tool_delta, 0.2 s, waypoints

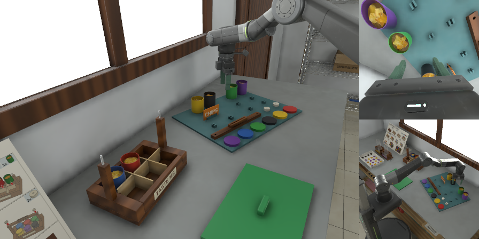R 194 423 1105, 0 100 0, 12 0 -99, 72. Base. Camera 526, -3 48 88, 100 5 0

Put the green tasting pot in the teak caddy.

R501500500500500501500 B496467500
